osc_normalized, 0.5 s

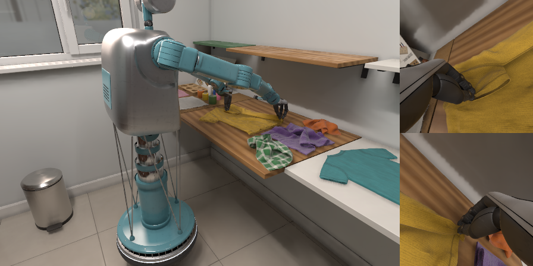R 728 -180 820, 22 1 -98, 97 4 22, 0, tips 15 39 125, 22 49 125, 4 50 125. L 564 112 812, 0 0 -100, -86 -50 0, 0, tips 14 -41 125, 22 -47 125, 4 -49 126. Base. Camera -313 -1118 1328, 44 80 -41, 87 -49 -2

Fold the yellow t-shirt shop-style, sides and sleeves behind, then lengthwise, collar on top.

[-0.129, -0.015, -0.009, -0.013, 0.203, 0.067, 1.00, 0.000, 0.000, 0.000, 0.000, 0.000, 0.000, 0.000, 0.000, 0.000, 0.000, 0.000, 0.000, 0.000, 0.000, 0.000, 1.00, 0.000, 0.000, 0.000, 0.000, 0.000, 0.000, 0.000, 0.000, 0.000, 0.000, 0.000, 0.000]
